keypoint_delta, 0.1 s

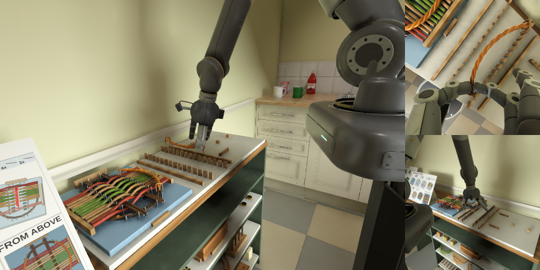R -25 284 742, -21 97 9, 1 -9 100, 2, tips 0 -14 158, 30 95 176, 0 11 160, -30 102 174. Base. Camera 390, -1 31 95, 100 4 0

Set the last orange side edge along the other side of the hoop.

R470500455499499505499500496t500508495i500501499m500487492r500505497 B500500500
